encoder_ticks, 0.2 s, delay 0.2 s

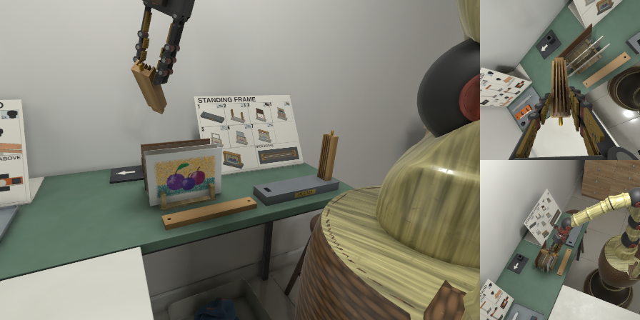R joints -11 4 2 115 8 39 -119, 574 129 1145, 33 15 -93, -77 -53 -36, 39. Torso joints 211. Base. Camera 16 414 1163, 66 -67 -35, -71 -71 3
1927,2094,2073,3353,2144,2488,699,39,211,0,0,2048

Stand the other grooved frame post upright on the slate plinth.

2103,2046,2055,3354,2304,2651,616,29,211,0,0,2048
